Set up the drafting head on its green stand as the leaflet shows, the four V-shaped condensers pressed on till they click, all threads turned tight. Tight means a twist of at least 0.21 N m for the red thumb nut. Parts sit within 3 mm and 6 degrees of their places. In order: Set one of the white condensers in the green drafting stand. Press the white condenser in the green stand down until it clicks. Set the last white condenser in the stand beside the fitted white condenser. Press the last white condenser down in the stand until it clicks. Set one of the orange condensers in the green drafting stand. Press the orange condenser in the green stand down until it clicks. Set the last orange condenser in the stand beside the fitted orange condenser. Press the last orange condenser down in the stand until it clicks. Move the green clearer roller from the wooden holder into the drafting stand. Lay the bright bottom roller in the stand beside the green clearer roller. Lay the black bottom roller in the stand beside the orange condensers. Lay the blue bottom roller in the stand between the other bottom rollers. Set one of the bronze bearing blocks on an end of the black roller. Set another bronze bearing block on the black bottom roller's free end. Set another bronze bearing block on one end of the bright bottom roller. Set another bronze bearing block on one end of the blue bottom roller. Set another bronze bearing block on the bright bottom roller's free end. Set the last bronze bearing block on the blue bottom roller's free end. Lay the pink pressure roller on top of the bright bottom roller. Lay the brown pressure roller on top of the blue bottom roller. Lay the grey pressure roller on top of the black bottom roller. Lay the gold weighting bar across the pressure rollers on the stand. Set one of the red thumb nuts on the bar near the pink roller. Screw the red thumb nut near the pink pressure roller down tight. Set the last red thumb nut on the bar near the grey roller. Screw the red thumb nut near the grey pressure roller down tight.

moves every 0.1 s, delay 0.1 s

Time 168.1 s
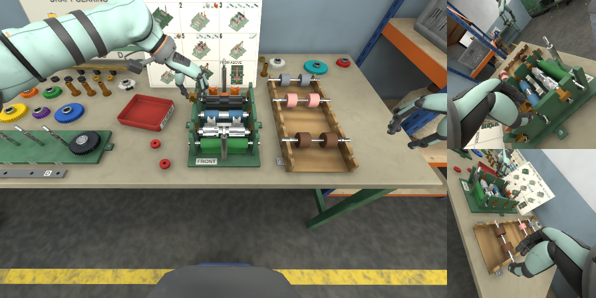C556 R585566304500600500459500591025t512520605i518558606m503558605e633559232 L478582353500600500400500499017t513477604i518448605m503447605e410537297 E500542

L499506499
L499507499
L499510499
L499513499500500501500
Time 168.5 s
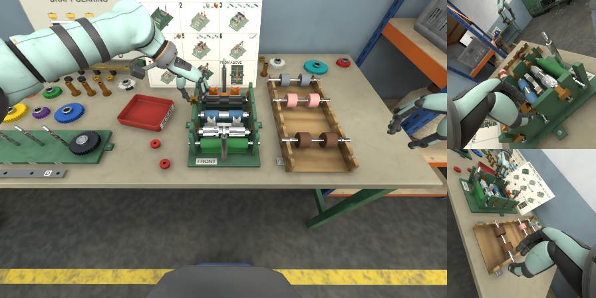C556 R585566304500600500459500591025t512520605i518558606m503558605e633559232 L478586353501600500400501498017t513477604i518448605m503447605e410540297 E500542

L499515498500500502500
L499516498
L498513499
L498509499
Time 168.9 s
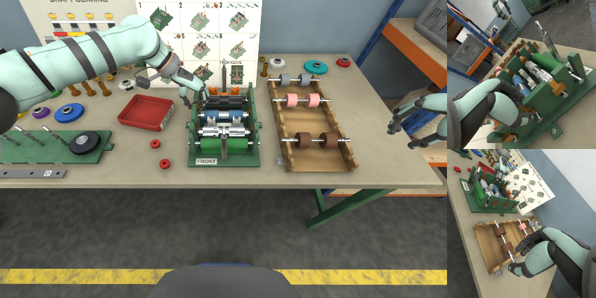C556 R585567304500600500459500591025t512520605i518558606m503558605e633559232 L478593353499600500400499498017t513477604i518448605m503447605e410543298 E500542

L499504499501500499500
L499500499501500498500
hold
hold
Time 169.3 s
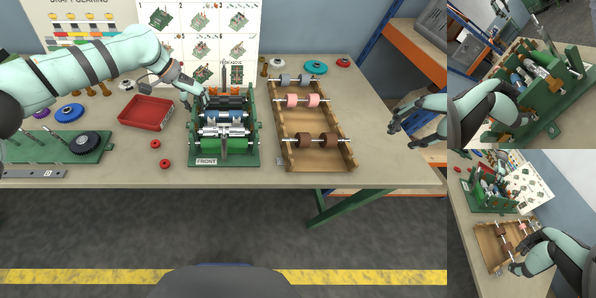C556 R585566304500600500458500591025t512520605i518558606m503558605e633559233 L478595353501600501400501498017t513477604i518448605m503447605e410545298 E500542

hold
Lt500495499i500504499m500502499
Lt500499500i500500501m500500501
Lt500501500i500499500m500499500
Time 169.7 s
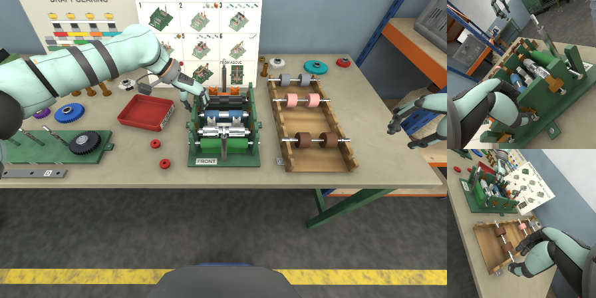C556 R585567304500600500458500591025t512520605i518558606m503558605e633559233 L478595353501600501400501498017t513477604i518448605m503447605e410545298 E500542

Lt500502500i500498500m500498500
Li500498499m500497499
Lt500502500
Lt500501500
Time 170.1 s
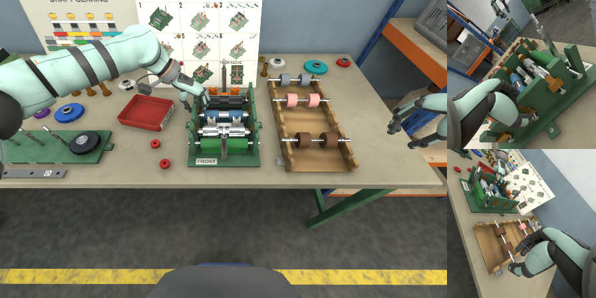C556 R585566304500600500459500591025t512520605i518558606m503558605e633559232 L478596353501600500400501498022t513479604i518445605m503444605e410545298 E500542

Li500497500m500498500
L500491499i500497500
L500478499
L497468495498495498500
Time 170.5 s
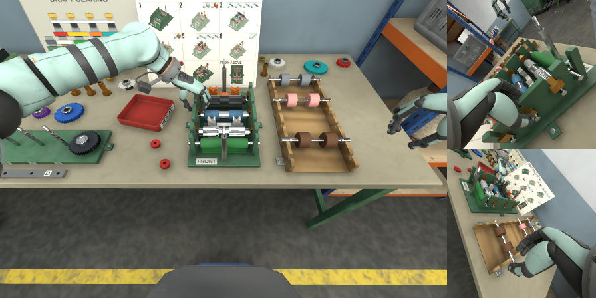C556 R585566304500600500459500591025t512520605i518558606m503558605e633559232 L478591353501600501400501499025t513480604i518442605m503442605e410543297 E500542

L493463489495486496500e483478490
L489470483493478493500e472479483
L486485479492472490500e464487476
L484495476492468488500e461491471
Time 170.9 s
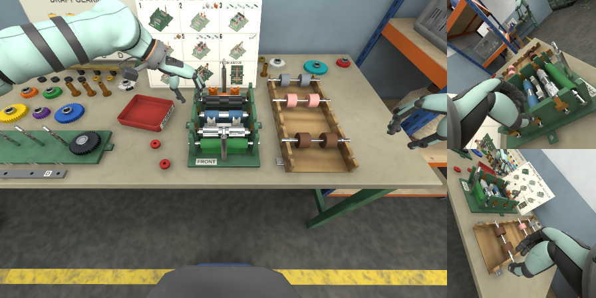C556 R585567304500600500458500591025t512520605i518558606m503558605e633560233 L475580346512599493406509467025t513480604i518442605m503442605e398534290 E500542

L484498476493467487500e463487467
L485502477495470487500
L487505479498473488500
L489508481499476489500
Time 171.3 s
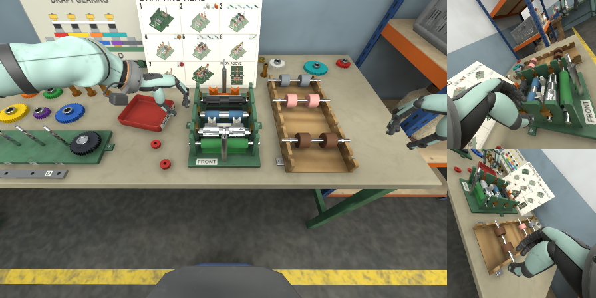C556 R585567305500600500458500591025t512520605i518558606m503558605e633560233 L469582337533594497434521428025t513480604i518442605m503442605e384528276 E500542

Re500498501 L493523484499482491500e488510488
L496542489499489494500e489538497
L498545494500494497500e494542502
L499535498500497499500
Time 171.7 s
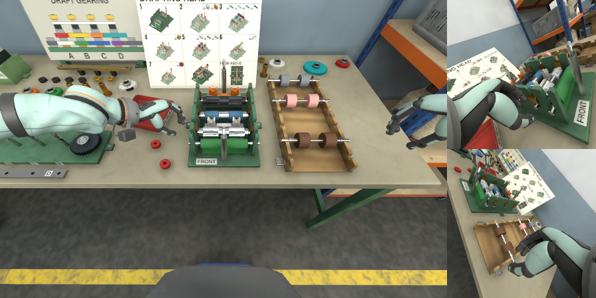C556 R585567305500600500458500591025t512520605i518558606m503558605e633559233 L467597332542591503451525417025t513480604i518442605m503442605e379539273 E500542

L500520499
hold
L500499499
hold
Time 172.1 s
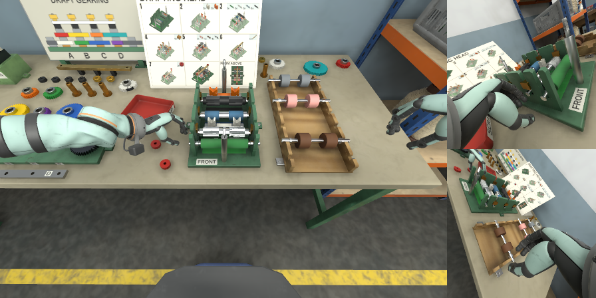C556 R585567305500600500459500591025t512520605i518558606m503558605e633559233 L467602332542591503452525416025t513480604i518442605m503442605e379543273 E500542

hold
hold
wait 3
L503498500
L505498501501501500500
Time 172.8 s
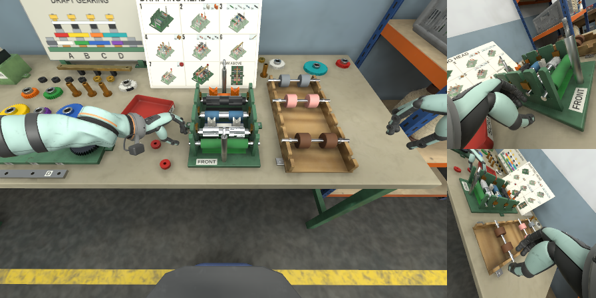C556 R585567305500600500458500591025t512520605i518558606m503558605e633559233 L467602333542591503452525416025t513480604i518442605m503442605e380543274 E500542

L505499500
L503499499
L502498499m500499501
L502499498i500499501
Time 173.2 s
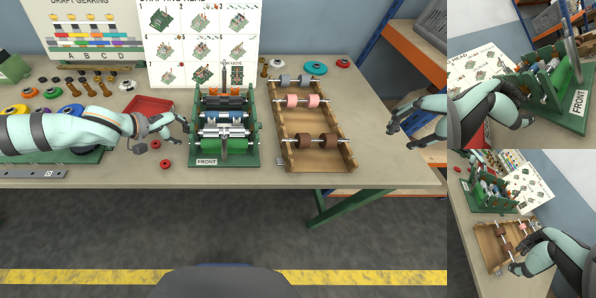C556 R585567305500600500458500591025t512520605i518558606m503558605e633559233 L469602333542591504451526417025t513480604i518443605m503442605e380544275 E500542

L502499498i500498501
hold
L501499499
Li500497501
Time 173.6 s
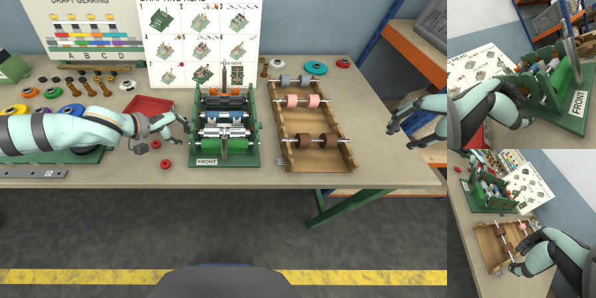C556 R585567305500600500458500591025t512520605i518558606m503558605e633559233 L470602333542591504451526417025t513480604i517443605m503441606e381544275 E500542

hold
Li501496500
hold
Rt500501500 L496495498i501495500
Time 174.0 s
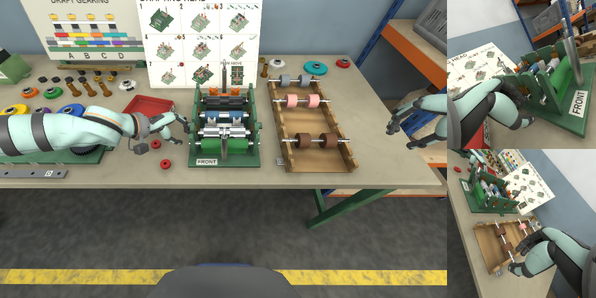C556 R585567305500600500458500591025t512520605i518558606m503558605e633559233 L470602333542591504451526417026t513480604i517443605m503441606e381544275 E500542

L488489497
R499495503 L483477495500499501500i500499500
R496490511500502500500 L481462492500499503500i500502500
R492489525500505500500e499474522 L480453490500499505500
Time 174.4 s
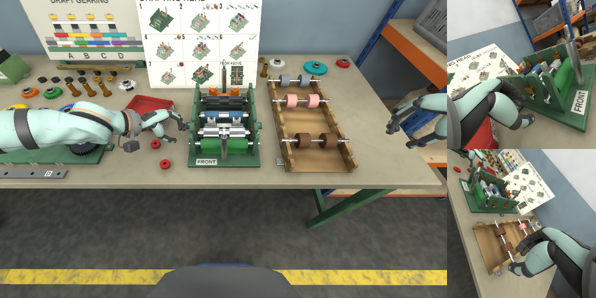C556 R584566306500600500459500591025t512521605i518558606m503558605e633556235 L464595332541591504452525416028t513480604i518439605m503441606e377534269 E500542

R488494541500507500500e495469534 L479451489499498505500
R487497551500509500500e490476544 L476453487499498506500
R487498555501511500500e484496553 L470457484499498507500
R485498555502510500500e478512557 L464466480498498508500
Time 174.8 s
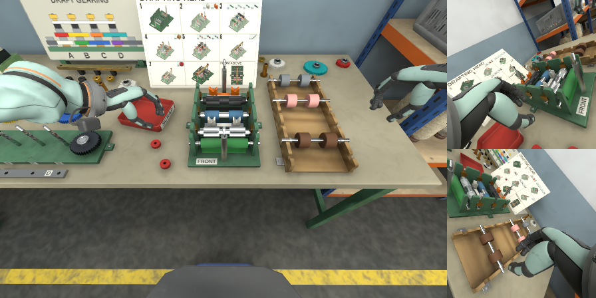C556 R580564325500600499470501595025t512521605i518558606m503558605e629547253 L454575327532594505452521415027t513480604i518441605m503441606e373522255 E500542

R483500555502510500500e472516557 L459478476498498510500
R484504554501510500500e469516552 L455487475498497511500
R484512552501509500500 L453494474497497511500
R485523548502508500500 L453498475497497511500
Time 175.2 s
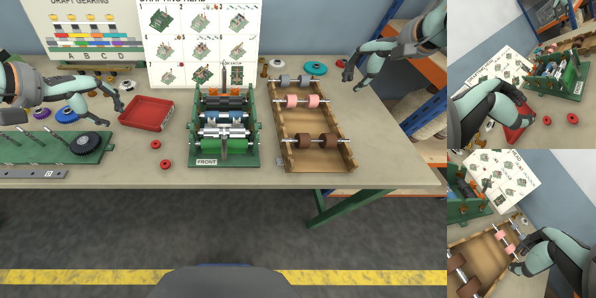C556 R574566349500600498485502599025t512521605i518558606m503558605e617553275 L435566317518598504454512412027t513480604i518441605m503441606e369522235 E500542

R488533542502508500500 L454498475497497512500
R490540535501507500500 L460498478497497511500
R491545530501505499500 L469499483498498508500
R493542524501504499500 L481499490499499505500
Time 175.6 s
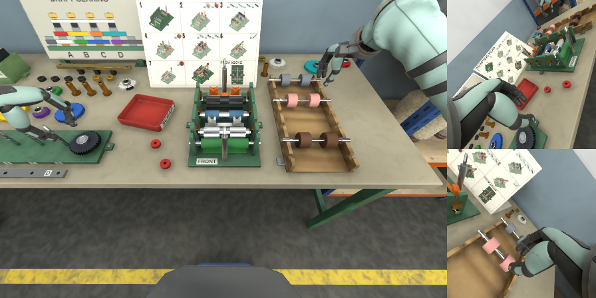C556 R569581367499600499496501600025t512521605i518558606m503558605e605562285 L416566307503600501457502410027t513480604i518441605m503441606e369523220 E500542

R495532518501503500500 L492499496499499502500
R496519511501502500500
R498508503
L501498498
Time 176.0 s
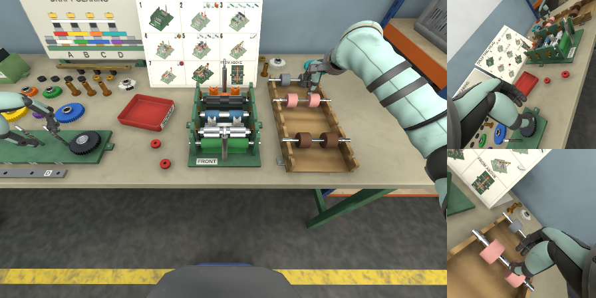C556 R567593374500600499500501600025t512521605i518558606m503558605e601566287 L413566305501600500457500409027t513480604i518441605m503441606e369523218 E500542

hold
hold
hold
R501511501501500500500
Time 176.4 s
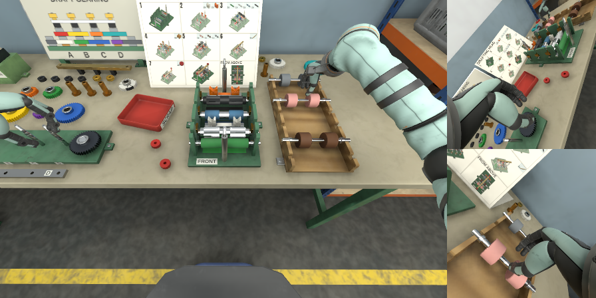C556 R567593374500600499500501600025t512521605i518558606m503558605e601566287 L413566305501600500457500409027t513480604i518441605m503441606e369524219 E500542

R502523502
R503525500
R501522499
R500513499
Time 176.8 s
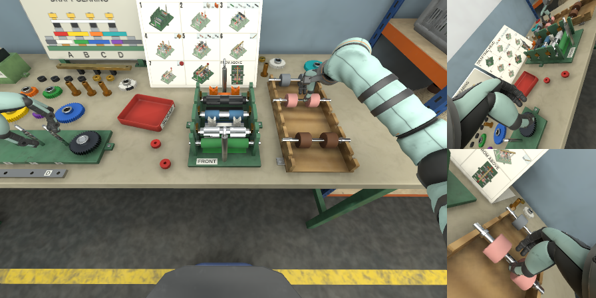C556 R567603375500600500500500600025t512521605i518558606m503558605e600571285 L413566305501600500457500409027t513480604i518441605m503441606e369523219 E500542

hold
hold
hold
Rt500506500i500493500m500496501
hold
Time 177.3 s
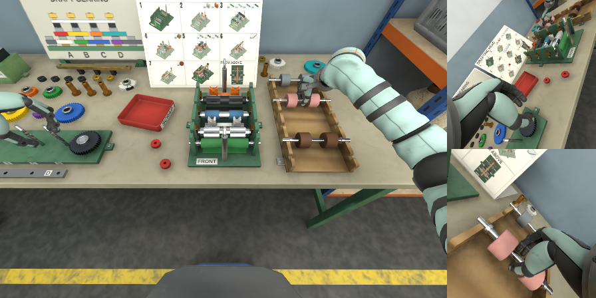C556 R567605375500600500500500600024t512521605i518558606m503558605e600572285 L413566305501600500457500409027t513480604i518441605m503441606e369524219 E500542

Rt500506499i500492499m500495500
Rt500506499i500492499m500494499
Rt500505500m500494500
Rt500499500i500499500m500495500
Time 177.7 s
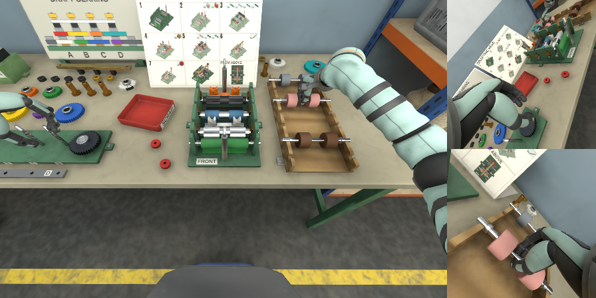C556 R567605375500600500500500600010t512528604i518549606m503552605e600572285 L413566305501600500457500410027t513480604i518441605m503441606e369523219 E500542

Rm500495500
Rt500503499i499497499m500499499
Rt501511497i499493498m500499499
Rt502517495i499490497m500497498
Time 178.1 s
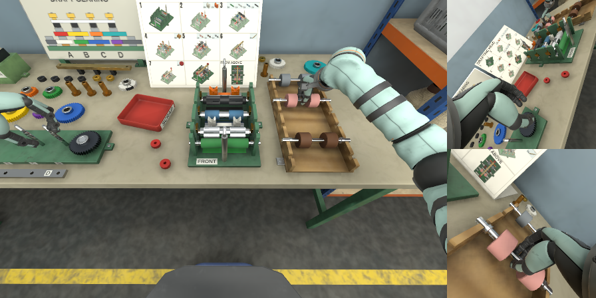C556 R567605375500600500500500600009t512527605i518548606m503549605e600572285 L413566305501600500457500409027t513480604i518441605m503441606e369523219 E500542

Rt502519494i499489496m500495498
Ri499488495
R501492499
R501481499
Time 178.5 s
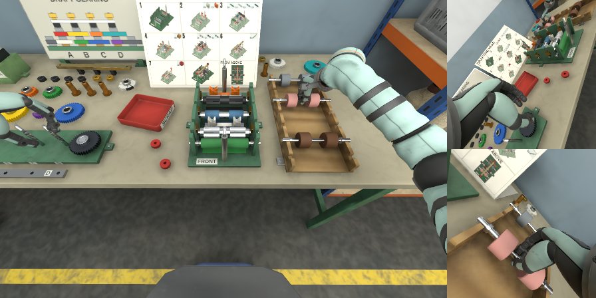C556 R567605375500600500500500600007t513529605i517548606m503549605e600571285 L413566305501600500457500409027t513480604i518441605m503441606e369524219 E500542

R500465499
R500449498
R493445494
R481447488
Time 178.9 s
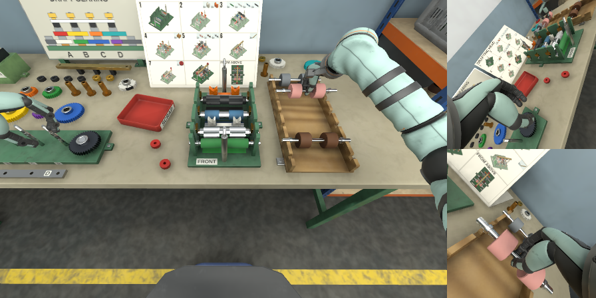C556 R567589374500600500500500600007t512529605i517548606m503549605e601563288 L413566305501600500457500410027t513480604i518441605m503441606e369523218 E500542

R467462480
R454482473
R447494469
R445498467
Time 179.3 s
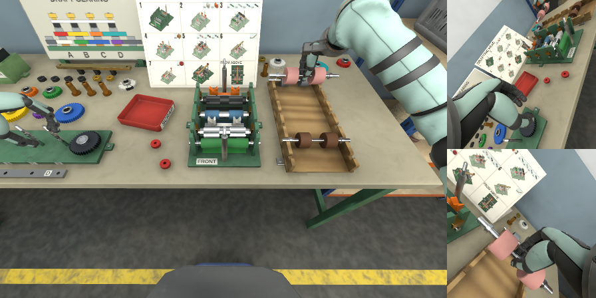C556 R551577365500600501500499600007t512529605i517548606m503549605e598559291 L413566305501600500457500410027t513480604i518441605m503441606e369523219 E500542

R446498467
R446498467t501516494m501494497
R445498467500501501500
R446498468
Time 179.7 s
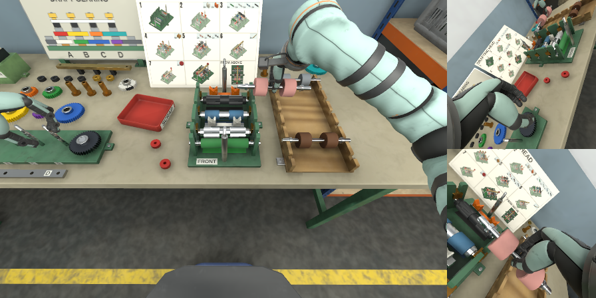C556 R527577352500600501500499600007t512529605i517548606m503549605e588557296 L413566305501600500457500409027t513480604i518441605m503441606e369523219 E500542

R447499468
R447500468e461494512
R458505474e466500508 Le499501504
R476513484
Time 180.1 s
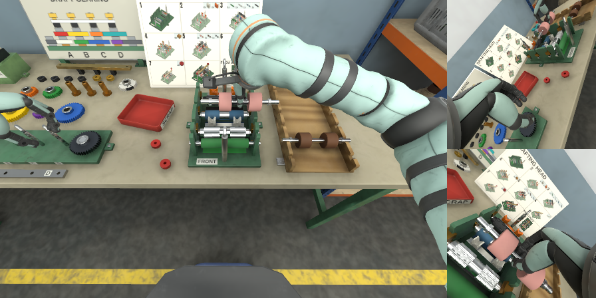C556 R504578339500600501501499600006t512529605i517548605m504548605e574555301 L413567305501600500457500409027t513480604i518441605m503441606e369524219 E500542

R491515493
R499507497
hold
hold
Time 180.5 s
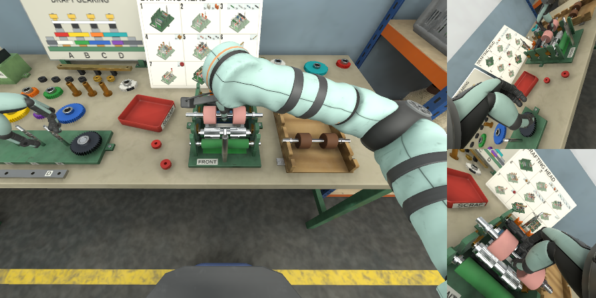C556 R499584336500600501501499600007t512529605i517548605m504548605e572558301 L413567305501600500457500410027t513480604i518441605m503441606e369524219 E500542

hold
hold
hold
R502497500
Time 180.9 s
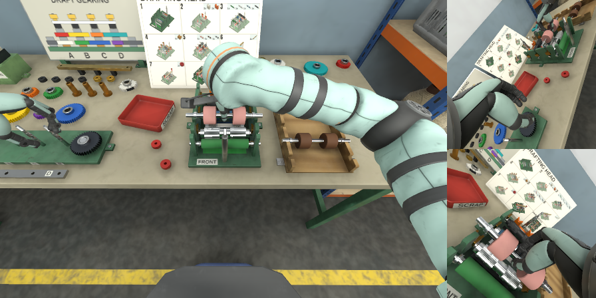C556 R499584336500600501501499600007t512529605i517548605m504548605e572558301 L413567305501600500457500409027t513480604i518441605m503441606e369524219 E500542

hold
hold
hold
R501500498500500499500
R501503497500501498500
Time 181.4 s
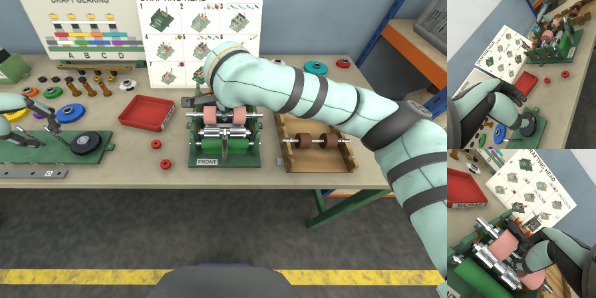C556 R500584336500600501501499600007t512529605i517548605m504548605e572558301 L413567305501600500457500410027t513480604i518441605m503441606e369524219 E500542

R501504497
R501504498
R501504498
R501504499
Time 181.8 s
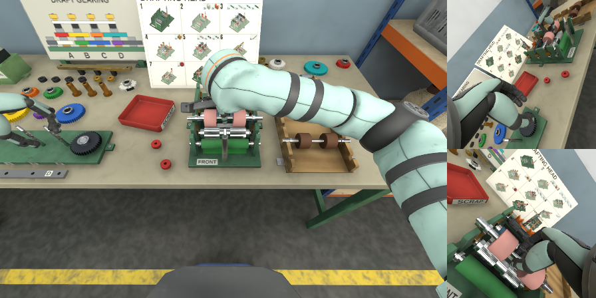C556 R500587336502600501502499600007t512529605i517548605m504548605e572559301 L413567305501600500457500409027t513480604i518441605m503441606e369524219 E500542

R501505499
R501506498 L501498499
R501505498
R501504499
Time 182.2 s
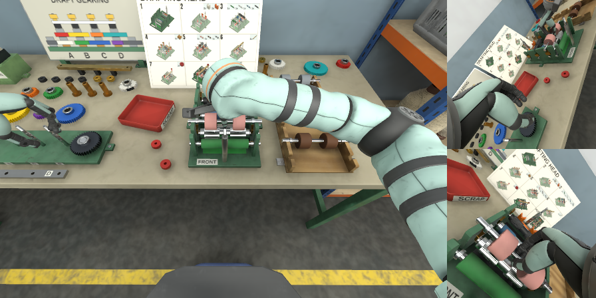C556 R500590336502600501502499600007t512529605i517548605m504548605e572561301 L413567306501600500457500410027t513480604i518441605m503441606e369524219 E500542

hold
hold
hold
R501499499t500509497i500494498m500497499
